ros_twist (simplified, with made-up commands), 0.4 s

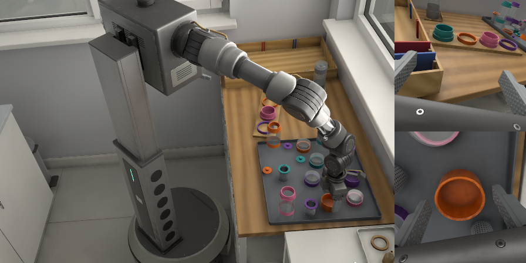R 232 -718 45, 0 0 -100, -58 -82 0, 82. L 447 123 113, 38 -91 -17, -92 -39 0, 110. Base. Camera -691 -1180 1305, 45 59 -68, 74 -67 -9

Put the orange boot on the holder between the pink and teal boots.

right_twist: {linear: {x: -0.001, y: 0.000, z: -0.023}, angular: {x: 0.00, y: 0.00, z: 0.00}}
right_gripper: {position: 0.082}
left_twist: {linear: {x: 0.000, y: 0.000, z: 0.000}, angular: {x: 0.00, y: 0.00, z: 0.00}}
left_gripper: {position: 0.110}
cmd_vel: {linear: {x: 0.000, y: 0.000}, angular: {z: 0.000}}
